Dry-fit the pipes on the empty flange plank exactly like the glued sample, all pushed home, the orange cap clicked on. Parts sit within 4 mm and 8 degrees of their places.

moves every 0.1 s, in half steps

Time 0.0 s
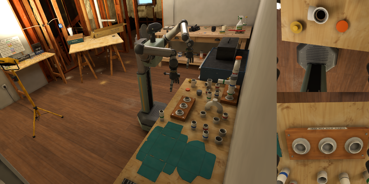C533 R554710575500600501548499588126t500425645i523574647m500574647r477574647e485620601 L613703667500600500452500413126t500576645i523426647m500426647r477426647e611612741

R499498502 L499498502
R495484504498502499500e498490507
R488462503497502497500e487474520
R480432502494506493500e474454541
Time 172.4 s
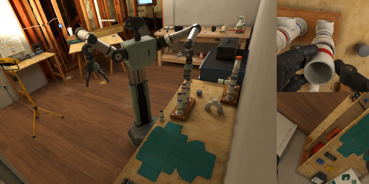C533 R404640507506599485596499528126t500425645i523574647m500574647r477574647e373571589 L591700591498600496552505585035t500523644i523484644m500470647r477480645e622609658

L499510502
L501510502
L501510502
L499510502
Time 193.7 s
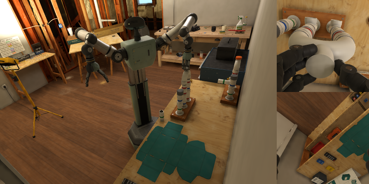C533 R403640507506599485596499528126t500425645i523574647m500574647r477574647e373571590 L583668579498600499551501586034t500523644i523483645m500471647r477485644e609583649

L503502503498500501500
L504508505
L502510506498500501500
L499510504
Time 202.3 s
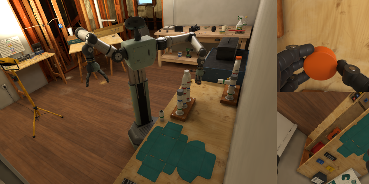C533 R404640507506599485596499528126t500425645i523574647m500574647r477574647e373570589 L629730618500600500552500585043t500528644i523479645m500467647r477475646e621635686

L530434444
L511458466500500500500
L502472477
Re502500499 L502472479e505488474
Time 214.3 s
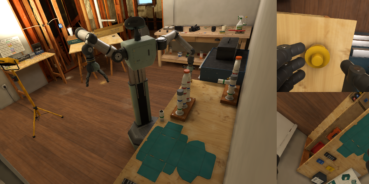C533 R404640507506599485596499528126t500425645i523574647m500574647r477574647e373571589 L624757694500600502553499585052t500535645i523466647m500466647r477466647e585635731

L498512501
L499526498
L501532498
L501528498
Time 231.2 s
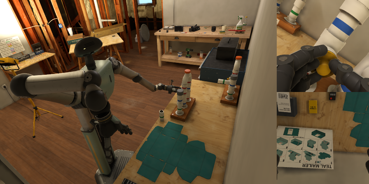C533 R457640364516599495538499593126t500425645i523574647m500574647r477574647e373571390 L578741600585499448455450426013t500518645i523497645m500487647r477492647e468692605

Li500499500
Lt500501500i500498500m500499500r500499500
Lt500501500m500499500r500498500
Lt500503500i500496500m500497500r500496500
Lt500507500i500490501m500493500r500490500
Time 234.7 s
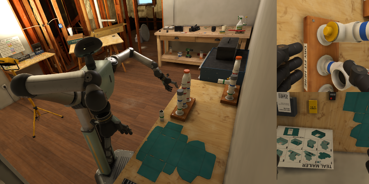C533 R457640364515599495538499593126t500425645i523574647m500574647r477574647e373571390 L557725593560580500570447452060t500539645i523463646m500462647r477462646e461640640

L486468473488458560500e606482434
L487464470488456562500e608482421
L485468469487456564500e604482412
L485472471487462556500e588476416
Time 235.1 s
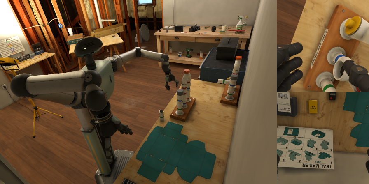C533 R457640364515599495538499593126t500425645i523574647m500574647r477574647e373571390 L554719588520598503597481482060t500539645i523463646m500462647r477462646e481636626

Re504500499 L490480478491470542500e565466429
L492488488495482524500e539470454
Le516486477
hold
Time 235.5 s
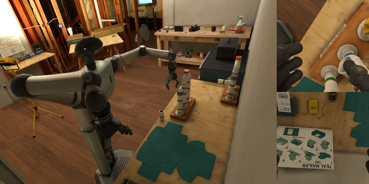C533 R457640363516599495538499593126t500425645i523574647m500574647r477574647e373571390 L552716585500600500600500497060t500539645i523463646m500462647r477462646e489631617

hold
hold
hold
hold
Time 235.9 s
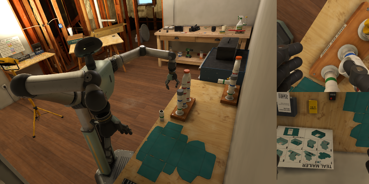C533 R457640364516599495538499593126t500425645i523574647m500574647r477574647e373571390 L552717585500600500600500497060t500539645i523463646m500462647r477462646e489631617

L498500499
L498500501
L498500501
hold
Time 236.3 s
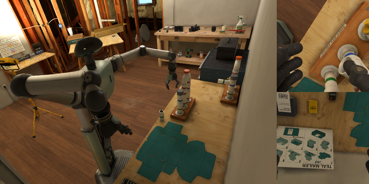C533 R457640364516599495538499593126t500425645i523574647m500574647r477574647e373571390 L552717585500600500600500497060t500539645i523463646m500462647r477462646e489631617

hold
R498500501 L498500501
R498510501e504510501 L498510501e505512495
R496528501e504528501 L498526501e505530495
R496542501e504542499 L498542501e505542495
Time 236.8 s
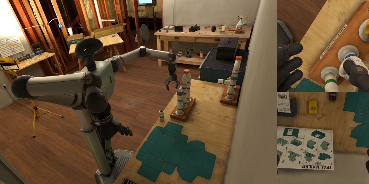C533 R457643364515599495538499593126t500425645i523574647m500574647r477574647e373574390 L552720585500600500600500497060t500539645i523463646m500462647r477462646e490634617

R498550501e503546495 L498550501e505546495
R498548501e505544495 L498546501e505546495
R498542501e503542497 L498542501e503544495
R496538501e504540499 L498538501e503540495
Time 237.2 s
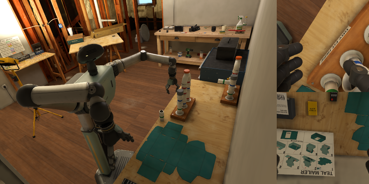C533 R457653364515599495538499593126t500425645i523574647m500574647r477574647e373584389 L552729585500600500600500497060t500539645i523463646m500462647r477462646e490644617

R496536501e504538501 L496536501e503540495
R496530501e507534504 L496530501e503538497
R498518501e508526506 L498518501e503528495
L500502500500500500500
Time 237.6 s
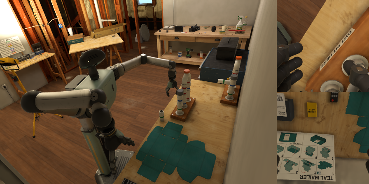C533 R457660364516599495538499593126t500425645i523574647m500574647r477574647e373591390 L552737585500600500600500497060t500539645i523463646m500462647r477462646e490651617

hold
hold
hold
L495500497
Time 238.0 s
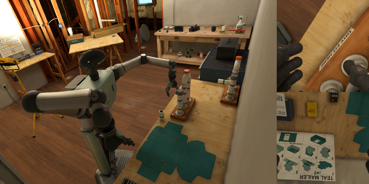C533 R457660364516599495538499593126t500425645i523574647m500574647r477574647e373591390 L552737585500600500600500497060t500539645i523463646m500462647r477462646e490651617

L485500484
L473502464e500486500
L455502438e503472495
L441500419e507466488
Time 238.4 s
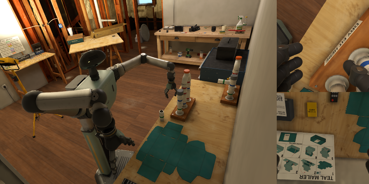C533 R457660364515599495538499593126t500425645i523574647m500574647r477574647e373591390 L547738577500600500600500497060t500539645i523463646m500462647r477462646e489648617

L434502409e514460475
L430504401500500500500e519460465
L430504401e524478460
L430504401500500500500e527494457
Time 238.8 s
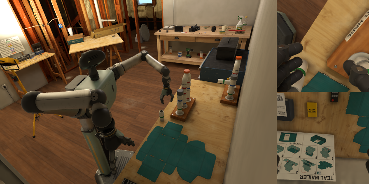C533 R457660364515599495538499593126t500425645i523574647m500574647r477574647e373591390 L535738558500600500600500497060t500539645i523463646m500462647r477462646e493641611

L434506407e529502454
L438504414e527498451
L450502433e522492454
L466500456e515482465
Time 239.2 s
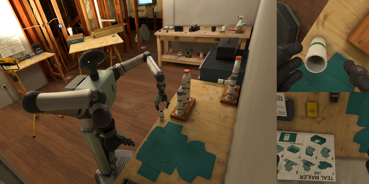C533 R457660363515599495538499593126t500425645i523574647m500574647r477574647e373591390 L520740537500600501600500497060t500539645i523463646m500462647r477462646e499640601

L484500480e508486477
L493500496
hold
hold
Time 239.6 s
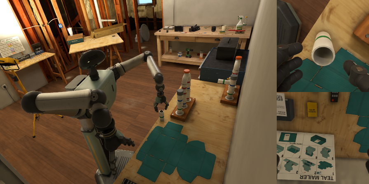C533 R457660363516599495538499593126t500425645i523574647m500574647r477574647e373591390 L518740535500600500600500497060t500539645i523463646m500462647r477462646e499638598

hold
hold
hold
L499498502
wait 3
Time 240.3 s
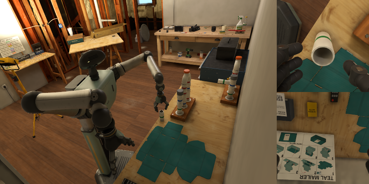C533 R457660363516599495538499593126t500425645i523574647m500574647r477574647e373591390 L518740535500600500600500497060t500539645i523463646m500462647r477462646e499638599

L499526502
L499552502t500498500i500502500m500502500r500502500
L498562501i500501500m500501500r500501500
L500554500t500492499i500504500m500504500r500504500
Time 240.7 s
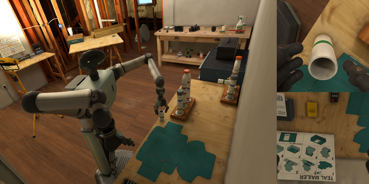C533 R457660363516599495538499593126t500425645i523574647m500574647r477574647e373591390 L518750534500600500600500497058t500538645i523463646m500463647r477463646e501643597

L499532502t500497500i500502500m500503500r500502500
L497510503t500495500i500506500m500506500r500505500
Lt500494500i500508500m500508500r500508500
Lt500491500i500511500m500510500r500511500
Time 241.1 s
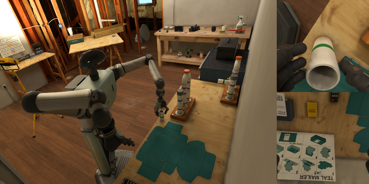C533 R457660363516599495538499593126t500425645i523574647m500574647r477574647e373591390 L518753535500600500600500497045t500532645i523470647m500469647r477469646e501646596

Lt500489500i500512500m500511500r500512500
Lt500489500i500511500m500512500r500512500
Lt500495499i500501500m500503499r500501500
Lt500486495i500503498m500509497r500503498
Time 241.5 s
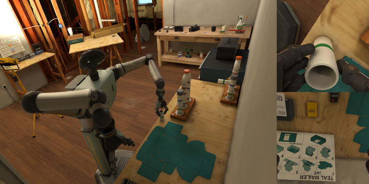C533 R457660363516599495538499593126t500425645i523574647m500574647r477574647e373591390 L518753535500600500600500497038t500527646i523480647m500472648r477480647e501646597

Lt500478491i500506497m500514495r500506497
Lt500478491m500516495r500507497
Lt500478491i500509497m500523493r500510497
Lt500479492m500525493
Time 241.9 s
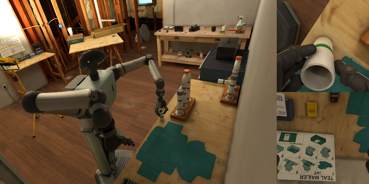C533 R457660363516599495538499593126t500425645i523574647m500574647r477574647e373591390 L518753535500600500600500497035t500523643i523482645m500470647r477481645e501646597

Li500508498
Lr500508498
L498496501
L498484501
L500470500
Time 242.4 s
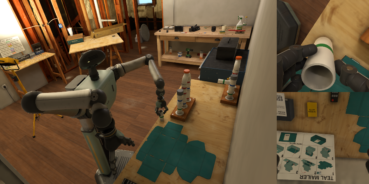C533 R457660363516599495538499593126t500425645i523574647m500574647r477574647e373591390 L518752535500600500600500497035t500523644i523483645m500470647r477482645e501645597

L501464502
L499466502
L497478503
hold
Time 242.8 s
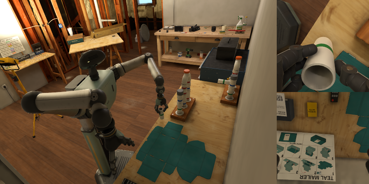C533 R457660363516599495538499593126t500425645i523574647m500574647r477574647e373591390 L518745535500600500600500497035t500523644i523483645m500470647r477482645e500642598

hold
hold
B499496500
B497485499
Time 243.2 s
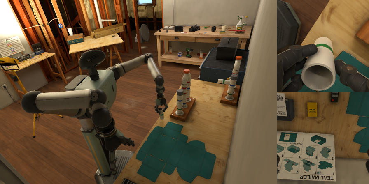C533 R457660363515599495538499593126t500425645i523574647m500574647r477574647e373591390 L518746534500600500600500497035t500523644i523483645m500470647r477482645e500642598

L498498499 B494472498
B493466498
B494471499
B497484499
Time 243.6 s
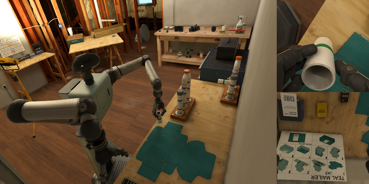C533 R449661348516599496538498592126t500425645i523574647m500574647r477574647e367591378 L511745520500600501600500496035t500523644i523483645m500470647r477482645e495642585

hold
hold
hold
hold
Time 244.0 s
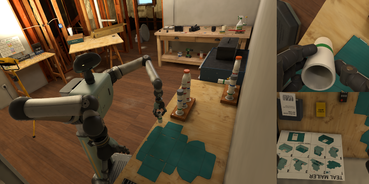C533 R451659353515599494538499592126t500425645i523574647m500574647r477574647e367591378 L513746523499600500600501497035t500523644i523483645m500470647r477482645e494642585

hold
hold
hold
hold
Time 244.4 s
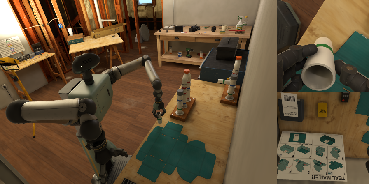C533 R449661350516599495538498592126t500425645i523574647m500574647r477574647e366591378 L512745521500600500600500496035t500523644i523483645m500470647r477482645e495642585

hold
L506496529496504487500
L515492552491508469500
R494498502 L520490576486512458500e433504615
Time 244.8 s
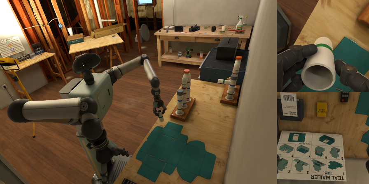C533 R450661350515599495538498592126t500425645i523574647m500574647r477574647e366591378 L515745528514599496599486493035t500523644i523483645m500470647r477482645e491642593

L521490590484514451500e407516633
L524490591483516449500
L522492585484514451500
L522494583484514452500
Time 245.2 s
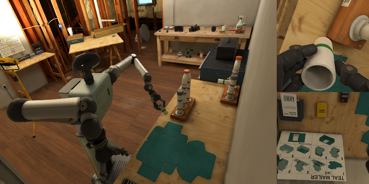C533 R450660351516599495538499592126t500425645i523574647m500574647r477574647e366591378 L521743546547586482586450487035t500523644i523483645m500470647r477482645e465650622

L523494579485514454500
L524494585484514451500
L527492588483514449500e357532537
L528490590483514449500
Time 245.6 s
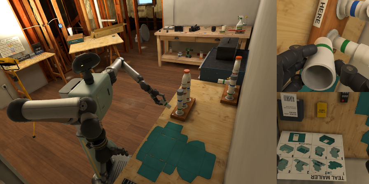C533 R450660351516599495538499592126t500425645i523574647m500574647r477574647e367591378 L526741562569565469565425487035t500523644i523483645m500470647r477482645e430659635

L526492578484514451500t500480493m500525492r500507498
L526494568487514454500
L526496563487512456500
L528494561487512456500
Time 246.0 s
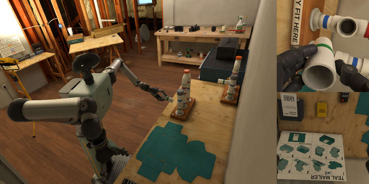C533 R450660351515599495538499592126t500425645i523574647m500574647r477574647e367591378 L533739579584532456531405491035t500524644i523484645m500471647r477482645e426661636

L533492557488512458500
L538492547487510460500
L543492525489508468500
L548492499493506483500e563534467
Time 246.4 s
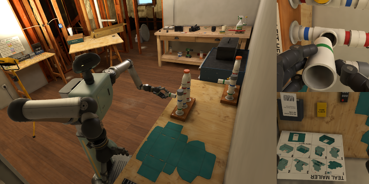C533 R450660351515599495538499592126t500425645i523574647m500574647r477574647e367591378 L541738588585507448506400496035t500524644i523484645m500471647r477482645e451664629

L537492491496500495500
L513494496
hold
hold
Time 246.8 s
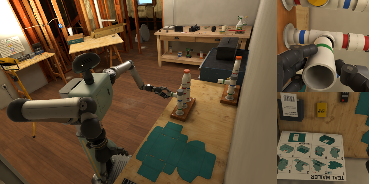C533 R450660351516599495538499592126t500425645i523574647m500574647r477574647e366591378 L545737587585506449506400497035t500524644i523484645m500471647r477482645e454666627

hold
hold
hold
L498496494
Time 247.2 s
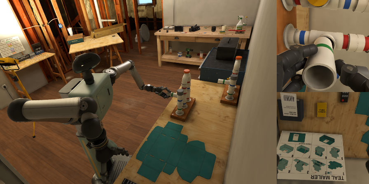C533 R450660351515599495538499592126t500425645i523574647m500574647r477574647e367591378 L545737587586506449506400497035t500524644i523484645m500471647r477482645e454666627

hold
hold
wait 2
L499498496499500498500
L502496491498498499500
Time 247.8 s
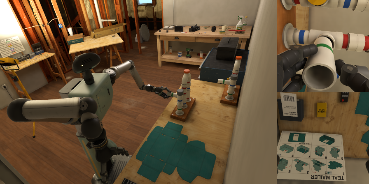C533 R450660351515599495538499592126t500425645i523574647m500574647r477574647e367591378 L545737586586506449505400497035t500524644i523484645m500471647r477482645e454666627

L503494489498498499500
L503494489499498496500
L504496491
L507498494e498504501
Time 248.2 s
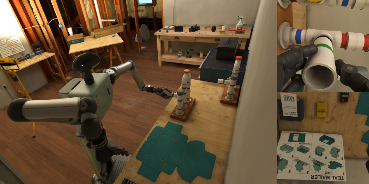C533 R450660351515599495538499592126t500425645i523574647m500574647r477574647e367591378 L547737584586504450504400498035t500524644i523484645m500471647r477482645e455667626

L509498493
L507498494
L509496493
L509498493
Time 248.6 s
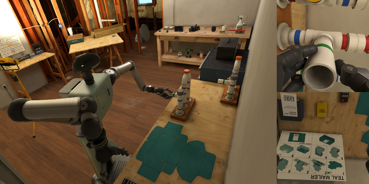C533 R450660351516599495538499592126t500425645i523574647m500574647r477574647e367591378 L549737583586504450504400498035t500524644i523484645m500471647r477482645e456668626

L509498493
L507498494
L505498496
L504498501500504500500e494502502
